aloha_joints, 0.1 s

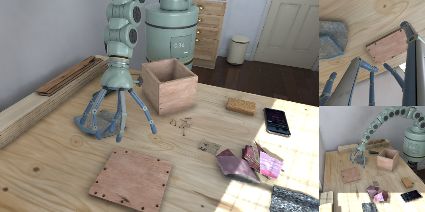R joints 51 25 -7 14 13 7 -17, 589 -470 835, 41 -28 -87, 75 -43 50, 65, tips 0 24 173, 120 -39 179, 27 37 193, -27 37 193, -119 -39 179. Torso joints 167. Camera 1032 -509 1261, -73 31 -60, 39 92 1
[0.886, 0.428, -0.125, 0.239, 0.229, 0.125, -0.292, 0.36, 0.000, 0.024, 0.173, 0.120, -0.039, 0.179, 0.027, 0.037, 0.193, -0.027, 0.037, 0.193, -0.119, -0.039, 0.179, 0.167]

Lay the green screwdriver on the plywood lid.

[0.979, 0.409, -0.122, 0.245, 0.333, 0.192, -0.586, 0.34, 0.000, 0.024, 0.172, 0.120, -0.039, 0.179, 0.025, 0.035, 0.192, -0.026, 0.036, 0.193, -0.119, -0.038, 0.179, 0.167]
